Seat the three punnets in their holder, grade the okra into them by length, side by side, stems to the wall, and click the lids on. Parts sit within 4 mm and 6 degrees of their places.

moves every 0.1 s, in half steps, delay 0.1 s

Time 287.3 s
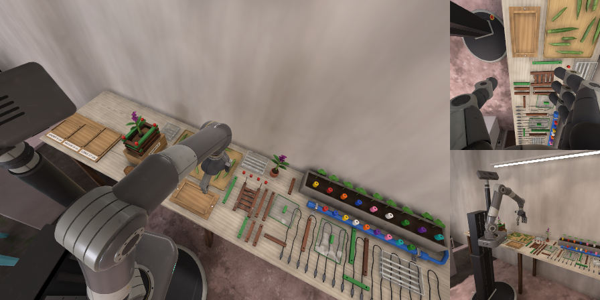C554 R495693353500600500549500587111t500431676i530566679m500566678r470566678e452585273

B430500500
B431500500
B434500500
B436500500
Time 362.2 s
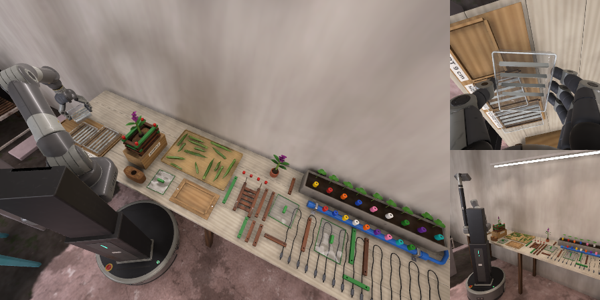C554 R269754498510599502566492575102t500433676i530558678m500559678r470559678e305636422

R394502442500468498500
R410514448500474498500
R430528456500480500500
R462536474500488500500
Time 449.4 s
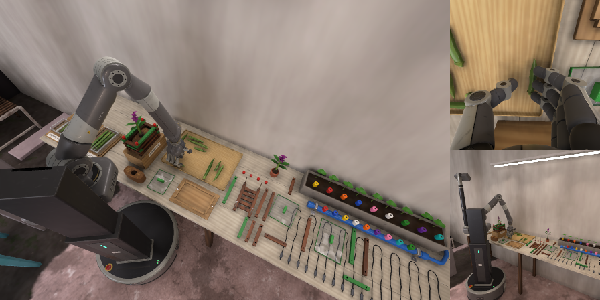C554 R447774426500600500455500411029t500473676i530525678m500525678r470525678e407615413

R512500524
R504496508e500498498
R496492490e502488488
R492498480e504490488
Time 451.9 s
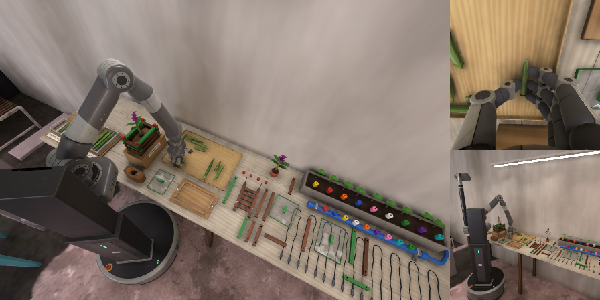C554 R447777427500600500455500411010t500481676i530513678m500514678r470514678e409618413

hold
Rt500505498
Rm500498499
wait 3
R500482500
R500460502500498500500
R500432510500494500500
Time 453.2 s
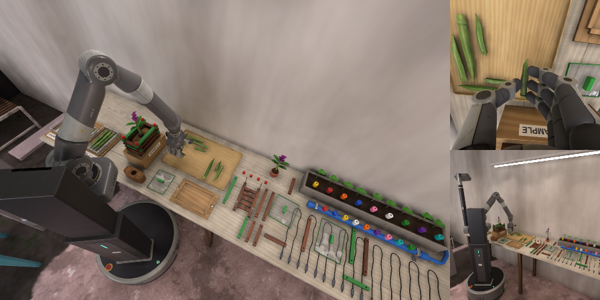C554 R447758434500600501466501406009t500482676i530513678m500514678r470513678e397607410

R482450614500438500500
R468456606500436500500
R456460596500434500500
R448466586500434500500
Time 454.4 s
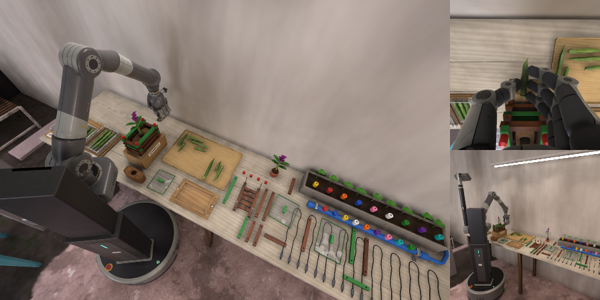C554 R411738486500600500590499457009t500482676i530513678m500514678r470513678e383605416

R396502524502434502500
R394506520500436500500
R388508518500436500500m500499500r500496498
R382510512500434500500
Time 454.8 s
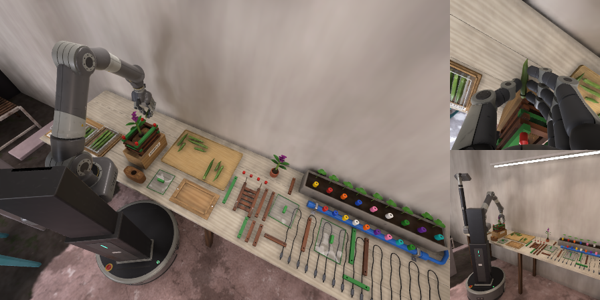C554 R387738491500600500600500507009t500482676i530513678m500514678r470513678e377605417

R382512508500434500500
R380516504500436502500
R376518502500436502500e474514518
R376518500500436500500e470516520
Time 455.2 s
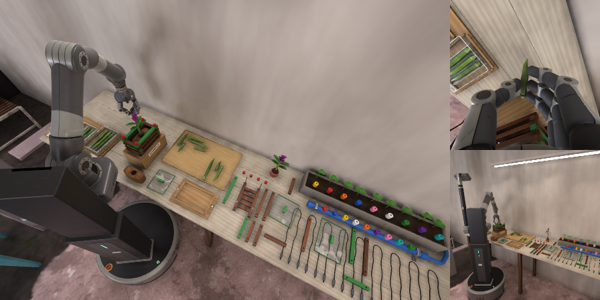C554 R361741493500600500583500555009t500482676i530513678m500514678r470513678e369606420

R374518498500436500500e464518520
R374520494500438502500
R374520494500438502500
R376520494500438502500
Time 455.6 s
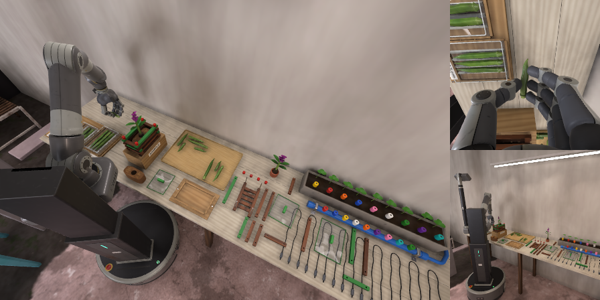C554 R333746492500600500547500588009t500482676i530513678m500514678r470513678e361611424

R376520494502438500500
R374520494502438500500
R374520494500440502500
R376520494500440502500e450546526
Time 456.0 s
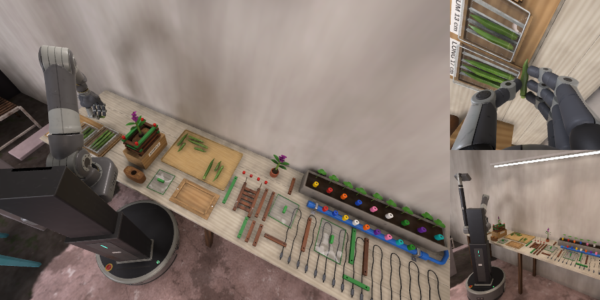C554 R305750491500600500500500600009t500482676i530513678m500514678r470513678e350618430

R376520494502438500500e446550524
R376522494502438500500
R374522494500438502500
R374520494500438502500
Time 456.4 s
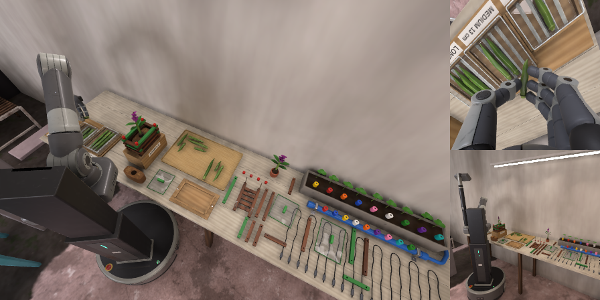C554 R277755489500600500454500589009t500482676i530513678m500514678r470513678e337629435

R376520494502438502500
R380520494502440502500
R390522494502446500500
R424534496502462500500
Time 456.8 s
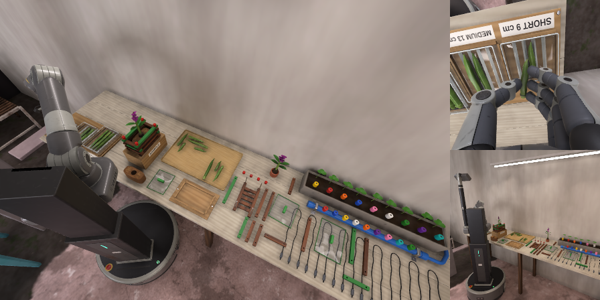C554 R249759487500600499418500558009t500482676i530513678m500514678r470513678e320644436

R462544498502480502500
R488540502i500495498
R498528502
R500516500500500500500
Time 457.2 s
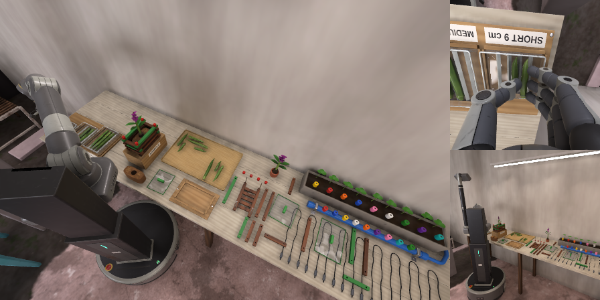C554 R238768487500600500409500541009t500482676i530513678m500514678r470513678e311656435

hold
hold
R502498500
hold
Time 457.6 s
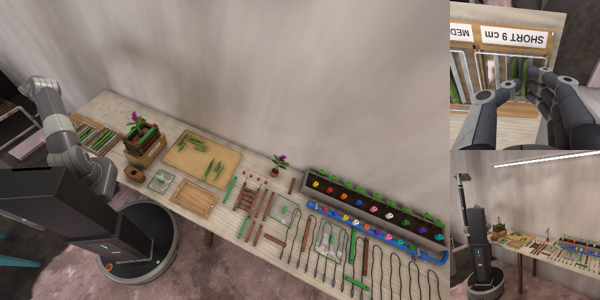C554 R238770487500600500409500541009t500482676i530512678m500514678r470513678e311658435

hold
R502500500
R504498502t500504499i500497499m500499500r500497499
Rt500501500i500499500r500499500
Rt500499500i500501500m500501500r500501500
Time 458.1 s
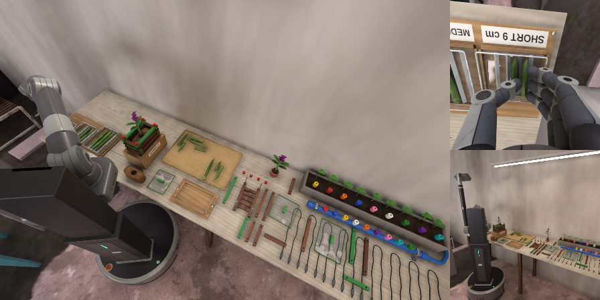C554 R239769487500600500409500541009t500482676i530512678m500514678r470513678e311657435

Rt500498500i500502500m500502500r500502500
Rt500497500i500504500m500504500r500504500
Rt500495500i500508500m500507500r500507500
hold
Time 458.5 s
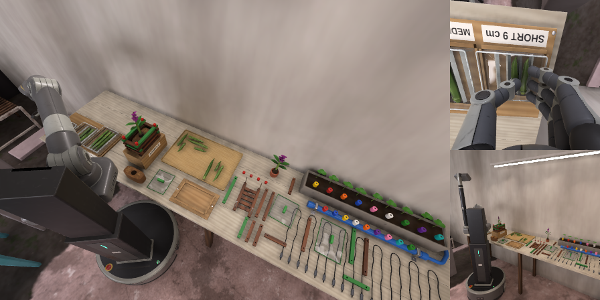C554 R239769487500600500409500541014t500479676i530515678m500517678r470516678e311657435

Rt500498499i500505500r500504500
hold
hold
R500496500
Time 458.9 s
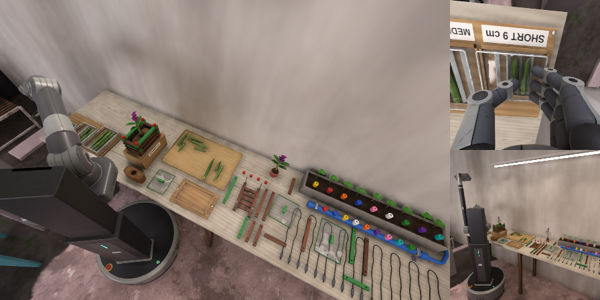C554 R239769487500600500409500541022t500477676i530521678m500521678r470521678e311657435

R500480500
R506464500t500496500i500504500m500503500r500504500
R536454506
R570456512e562444514
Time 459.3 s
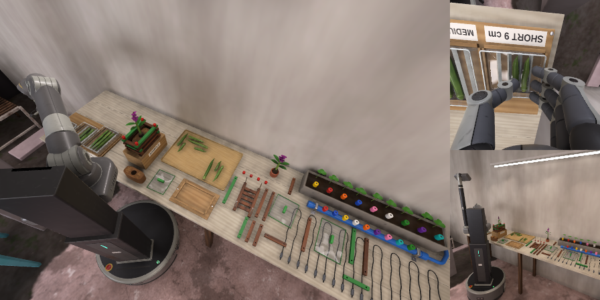C554 R239765487500600500409500541023t500476676i530522678m500522678r470522678e312654435

R602464518
R620474522m500501500
R624478522498498500500
R624478520
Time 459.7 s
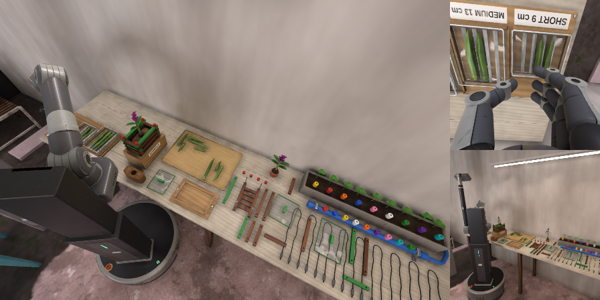C554 R260758491500600501409500541029t500473676i530525678m500525678r470525678e328640438

R626478522
R626478522
R626478522e582468494
R626478522e582472492
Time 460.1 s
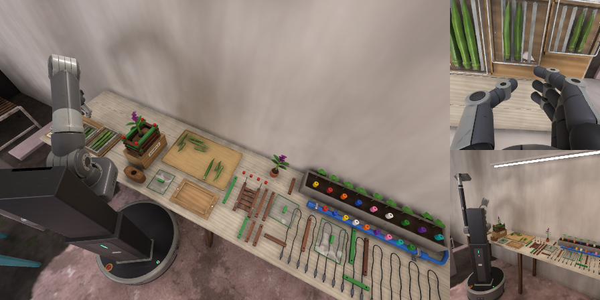C554 R287753496499600500408499540029t500473676i530525678m500525678r470525678e347630438

R626480520500498498500e576474488
R626480520
R626480516
R628482512
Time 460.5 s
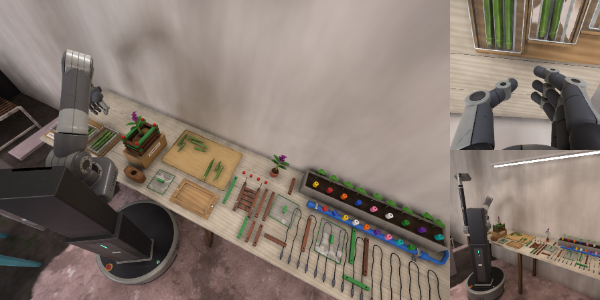C554 R315748501500600501408500539029t500473676i530525678m500525678r470525678e365624435

R628484506
R626486502
R626486498
R628488492498498500500
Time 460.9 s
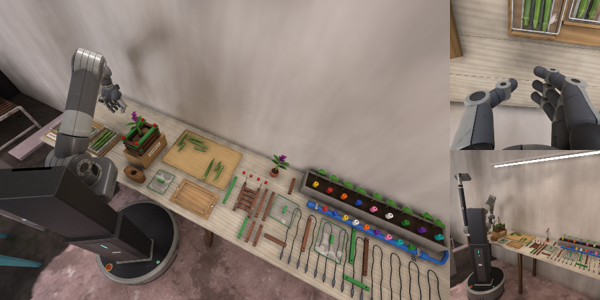C554 R347744503500600500408500539029t500473676i530525678m500525678r470525678e383618428

R628490488e566492468
R628492482e564492464
R626494476e558490462
R624496470
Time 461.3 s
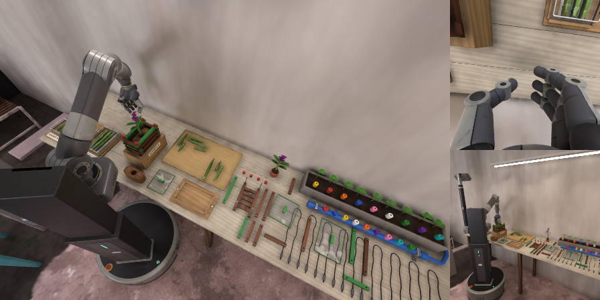C554 R372742501500600500408500538029t500473676i530525678m500525678r470525678e394617422

R624500464500498498500
R622502458
R620502452
R616504448500500500500
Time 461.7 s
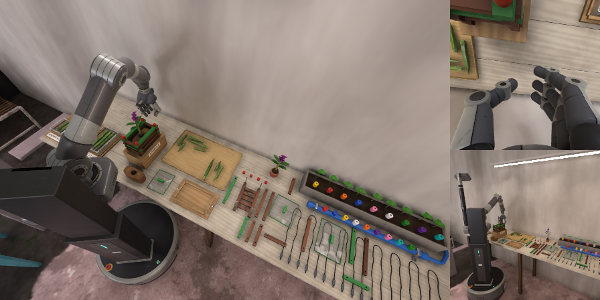C554 R403742492500600500407500537029t500473676i530525678m500525678r470525678e408614411

R614508442
R612510436e548502450
R608512430
R602514426
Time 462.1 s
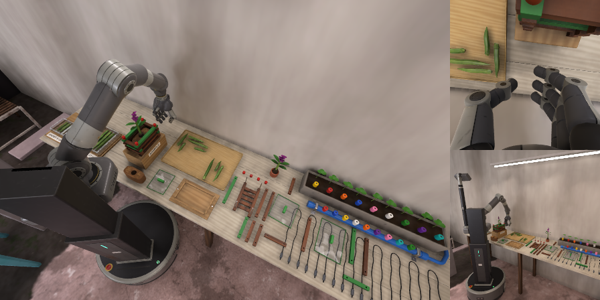C554 R426743481500600500407500537029t500473676i530525678m500525678r470525678e416614403

R598516422500498500500
R596518418
R594520412
R590522410
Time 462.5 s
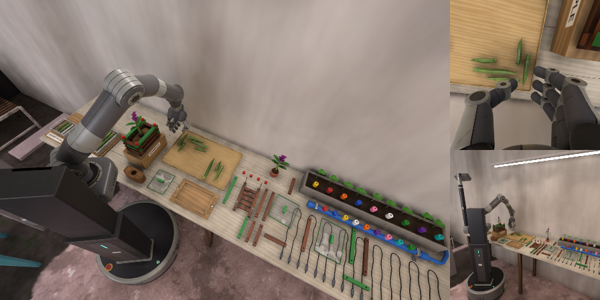C554 R448747464499600500407499536029t500473676i530525678m500525678r470525678e425615391

R586522406
R582522404e532512442
R578524402498498498500e532514442
R576526400
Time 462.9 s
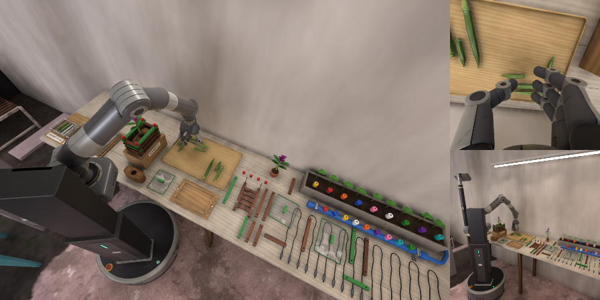C554 R470753440500600500407499536029t500473676i530525678m500525678r470525678e434618376

R574528398
R570528398
R564528408
R554530424
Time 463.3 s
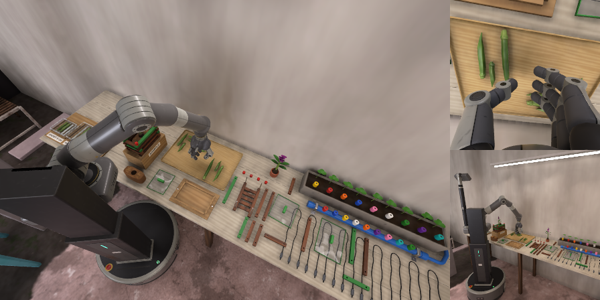C554 R485758421500600500406500535029t500473676i530525678m500525678r470525678e439621366

R532534452
R514532480
R502520496
R500506502
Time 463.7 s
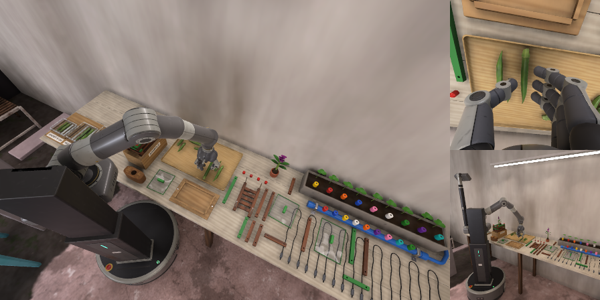C554 R493766409500600500406500535029t500473676i530525678m500525678r470525678e443626361

hold
hold
R498512500
R498526498
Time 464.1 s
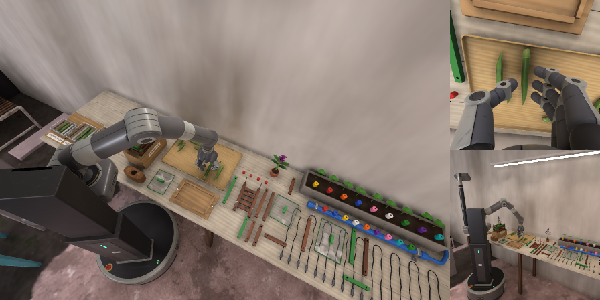C554 R493766409500600500407500536029t500473676i530525678m500525678r470525678e443626361

R498538498
R500540500
R500534500
R500522500
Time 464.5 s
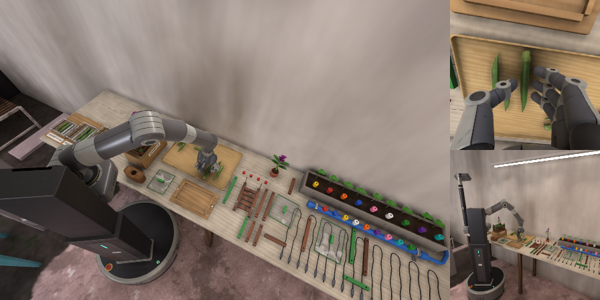C554 R493774409500600500407500536029t500473676i530525678m500525678r470525678e446631363

R498510500
hold
hold
R500500500t500504500i500495500m500495500r500496500
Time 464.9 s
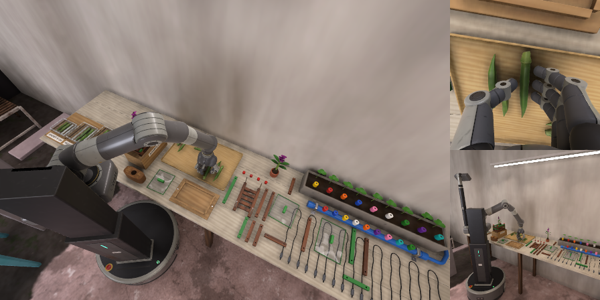C554 R493777409500600500407500536029t500473676i530525678m500525678r470525678e447633363

Rr500495500
Rt500504500i500495500m500495500r500495500
Rt500504500i500495500m500494500r500495500
Rt500504500i500495500m500495500r500495500
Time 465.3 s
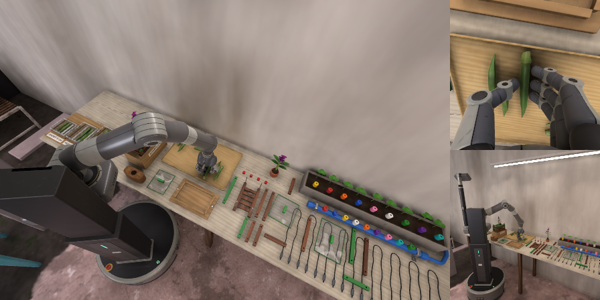C554 R493777409500600500407500536020t500476676i530520678m500520678r470520678e447633363

Rt500504500i500495500m500494500r500495500
Rt500504500i500495500m500494500r500495500
Rt500499500i500494500m500499500r500499500
Rt500503499i500499499m500498499r500499499
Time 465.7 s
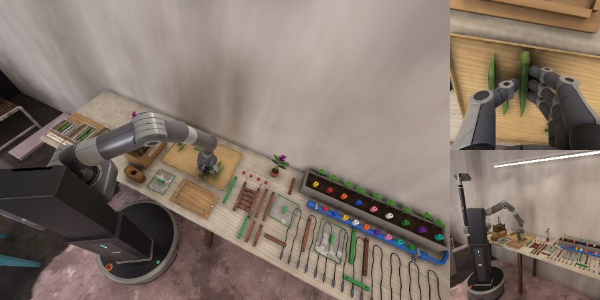C554 R493777409500600500407500536014t500478676i530515679m500515679r470515679e447633363

Rt500506497i500499498m500497498r500498498
Rt500508498r500497499
Rt500507498i500498499
hold
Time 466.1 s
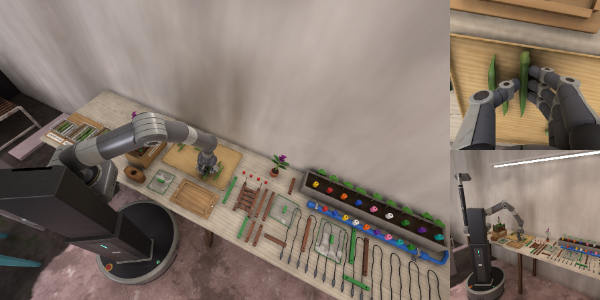C554 R493777409500600500407500536013t500479676i530515678m500515678r470515678e447633363

hold
R500482500i500497499m500496499
R498460502
R490432510500504500500
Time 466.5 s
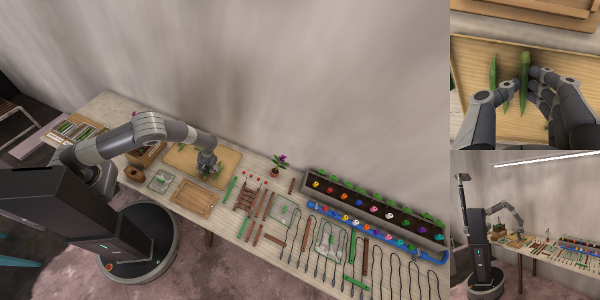C554 R493774409500600500407500536013t500480676i530516678m500515678r470515678e446632363

R480418524500512500500
R458426552500528500500e460446520
R436442578500540500500
R424454590498546500500
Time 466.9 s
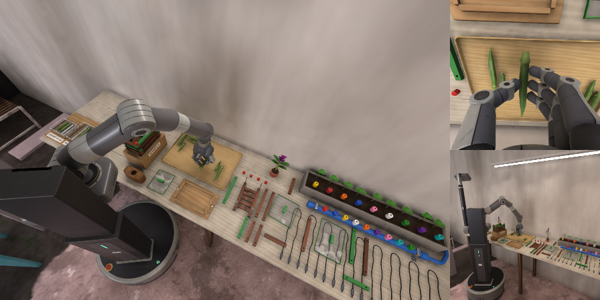C554 R486758417501600500413501550013t500480676i530515678m500515678r470515678e439621364

R422460592498548498500
R422462592498550498500
R422462592498548500500
R422464592498548500500
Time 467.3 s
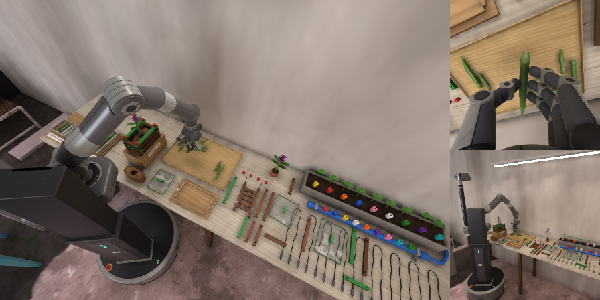C554 R468749437502600498437503578013t500480676i530515678m500515678r470515678e428612379

R424464592498548500500
R424462592498548500500e458490554
R422462592498550500500e460494552
R420464590498550500500
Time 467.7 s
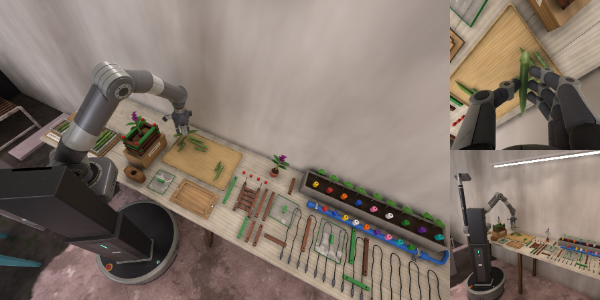C554 R451741458502600496470504595013t500480676i530515678m500515678r470515678e417608392

R418466590498550500500
R414468586498552502500
R410470582498552502500
R406474578498554500500
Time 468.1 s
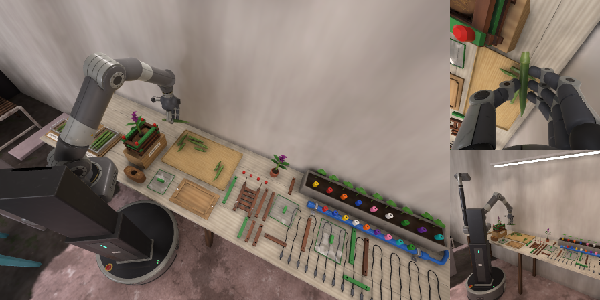C554 R432733477499600494509506599013t500480676i530515678m500515678r470515678e407608404

R402478574498556500500
R396482568498558502500
R394486560498558502500e456508536
R388492552498558502500e456506530
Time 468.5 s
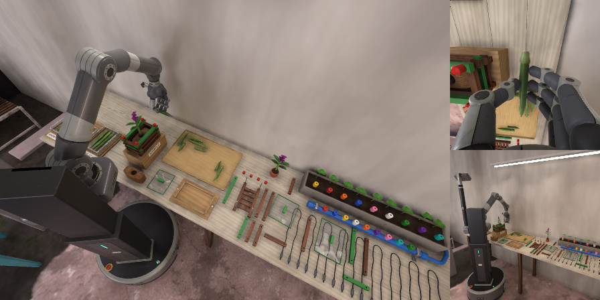C554 R406728494495600493555509583013t500480676i530515678m500515678r470515678e393610416

R384496544498560502500e450504526
R380502532500560502500e448500520
R378510520500558504500
R378518508500556504500
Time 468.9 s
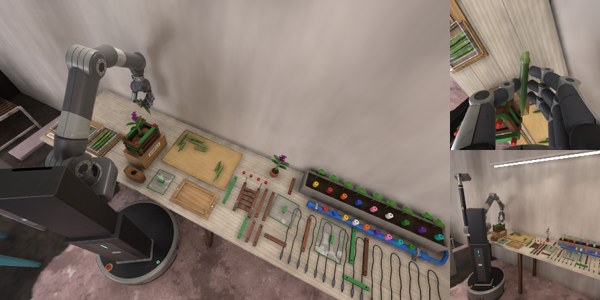C554 R379729501490599494586511550013t500480676i530515678m500515678r470515678e381610420

R380524496500554502500
R380530484500552502500
R384536472500550504500
R388542462500546504500
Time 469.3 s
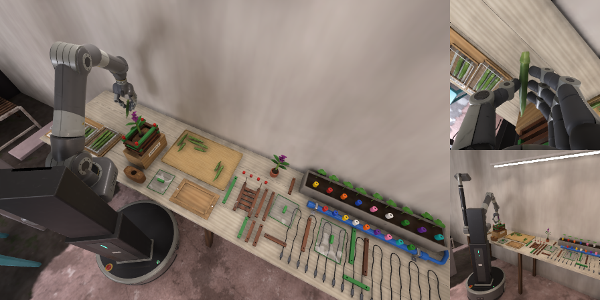C554 R352736498487599498598513512013t500480676i530515678m500515678r470515678e368608421

R392544456500544502500
R396546448500540502500e448492494
R400550442502536502500e448494494
R406552438502534502500e442498494
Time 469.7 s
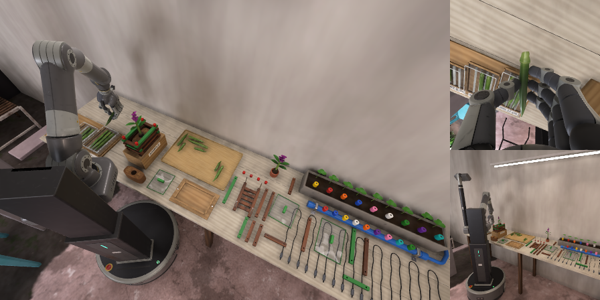C554 R332745489486599502598514485013t500480676i530515678m500515678r470515678e359606420

R408552434500532502500e438502494
R412554432500530502500e438506496
R424552434500526502500
R448550452500516502500
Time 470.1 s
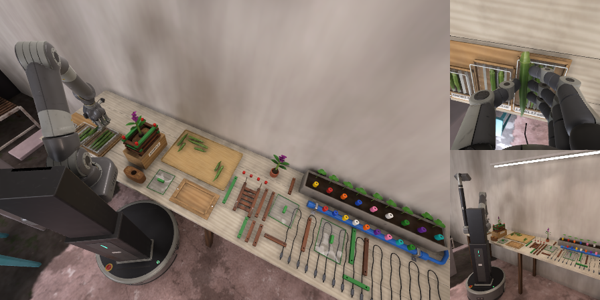C554 R312757474486599506591515462013t500480676i530515678m500515678r470515678e345607419

R472546474502508500500
R490538488500504500500
R496526496
R500514500
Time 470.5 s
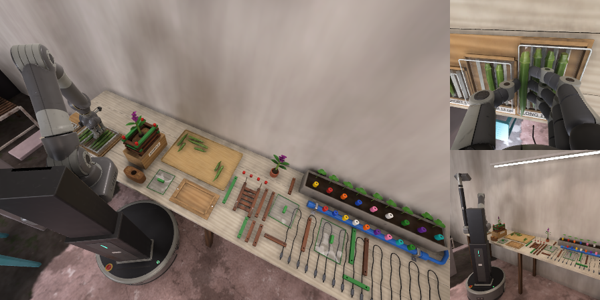C554 R306767468486599507588515456013t500480676i530515678m500515678r470515678e337612422

hold
hold
hold
R502498500
R504496500t500504498i500499500m500497499
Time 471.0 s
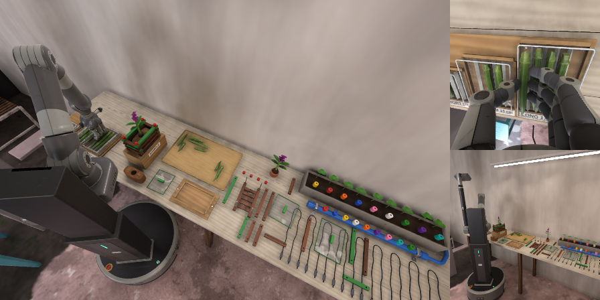C554 R306768468486599507589516456013t500480676i530515678m500515678r470515678e337612422

Rt500501500m500499500r500499500
Rt500499500i500501500m500501500r500501500
Rt500498500i500502500m500502500r500502500
Rt500497500i500504500m500504500r500504500
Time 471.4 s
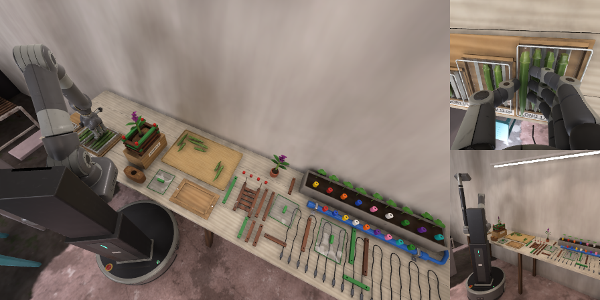C554 R307767468486599507589516456016t500478676i530517678m500517679r470517678e338612422

Rt500496500i500505500m500505500r500505500
Rt500498500i500505500m500506500r500506500
Rt500499500
hold
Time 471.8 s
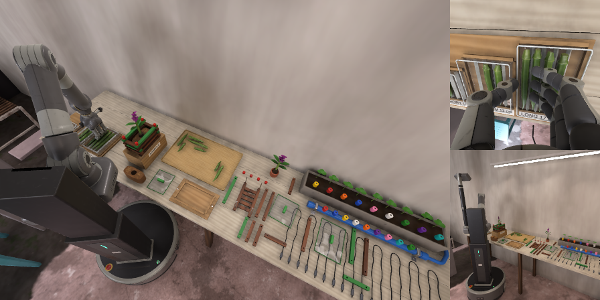C554 R307767468486599507589516456024t500475676i530522678m500523679r470522678e338612422

hold
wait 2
R500482500
R504464504t500498500i500502500m500502500r500502500
R526458528
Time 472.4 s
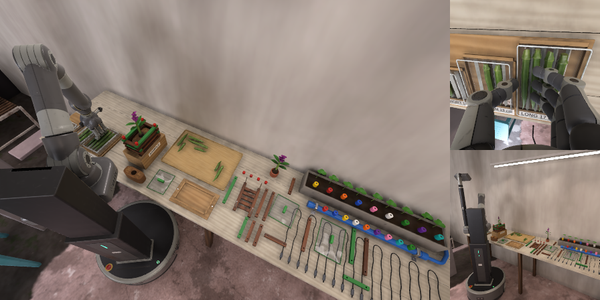C554 R307765469486599507589516456025t500475676i530523678m500523679r470523678e339609420

R554462554t500498500i500502500
R578466574498500498500
R590470578e556504516
R600472572
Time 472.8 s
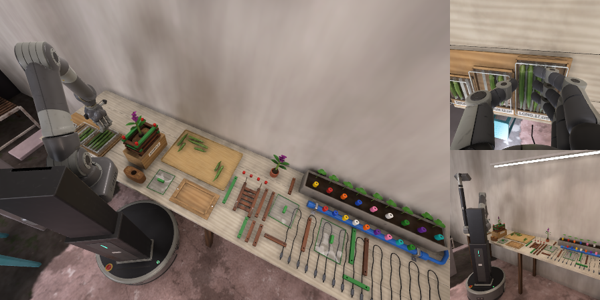C554 R317757479487599507589515456029t500473676i530525678m500525679r470525679e345608420

R606474566500500498500
R612476556
R616478544500500498500
R622482532498500498500
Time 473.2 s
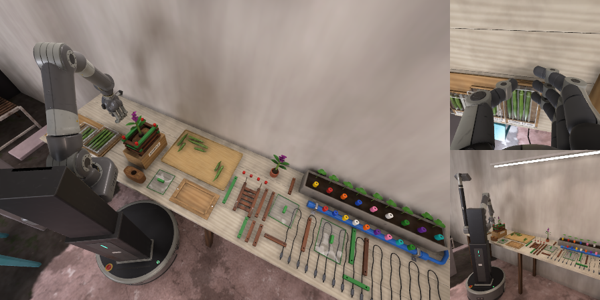C554 R340751494488599506589514456029t500473676i530525678m500525679r470525679e357610423

R624484520498500498500
R624488506500500496500e560502496
R624492496500500496500
R626496484
